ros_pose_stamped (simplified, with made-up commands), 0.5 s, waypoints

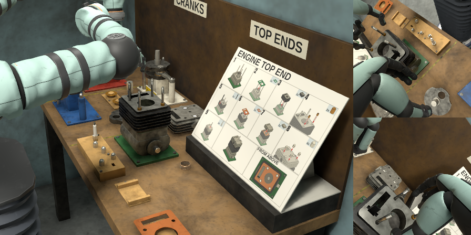R 517 136 1030, 7 0 -100, 100 4 7, 43, tips 13 1 101, 13 77 101, 5 36 63. L 517 305 1032, -2 44 -90, 2 90 44, 48, tips 13 -9 105, 20 -70 105, 5 -70 105. Base. Camera 71 -991 1477, 42 79 -44, 89 -46 2
right_pose: {position: {x: 0.5175, y: 0.1363, z: 1.0304}, orientation: {x: 0.691, y: 0.722, z: 0.026, w: 0.025}}
right_gripper: {position: 0.0426}
right_thumb: {thumb_x: 0.0132, thumb_y: 0.0012, thumb_z: 0.1009}
right_index: {index_x: 0.0129, index_y: 0.0767, index_z: 0.1011}
right_middle: {middle_x: 0.0054, middle_y: 0.0362, middle_z: 0.0628}
left_pose: {position: {x: 0.5172, y: 0.3052, z: 1.0319}, orientation: {x: -0.009, y: -0.974, z: -0.226, w: 0.011}}
left_gripper: {position: 0.0479}
left_thumb: {thumb_x: 0.0126, thumb_y: -0.0092, thumb_z: 0.1047}
left_index: {index_x: 0.0200, index_y: -0.0696, index_z: 0.1055}
left_middle: {middle_x: 0.0053, middle_y: -0.0698, middle_z: 0.1052}
base: {forward: 0.0000, left: 0.0000, turn_left: 0.000}

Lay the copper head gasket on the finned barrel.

right_pose: {position: {x: 0.5119, y: 0.1131, z: 1.0303}, orientation: {x: 0.664, y: 0.747, z: 0.026, w: 0.023}}
right_gripper: {position: 0.0300}
right_thumb: {thumb_x: 0.0124, thumb_y: 0.0103, thumb_z: 0.0909}
right_index: {index_x: 0.0130, index_y: 0.0683, index_z: 0.0913}
right_middle: {middle_x: 0.0054, middle_y: 0.0362, middle_z: 0.0629}
left_pose: {position: {x: 0.5173, y: 0.3051, z: 1.0319}, orientation: {x: -0.009, y: -0.974, z: -0.226, w: 0.011}}
left_gripper: {position: 0.0481}
left_thumb: {thumb_x: 0.0123, thumb_y: -0.0088, thumb_z: 0.1050}
left_index: {index_x: 0.0200, index_y: -0.0694, index_z: 0.1055}
left_middle: {middle_x: 0.0055, middle_y: -0.0695, middle_z: 0.1052}
base: {forward: 0.0000, left: -0.0002, turn_left: 0.000}
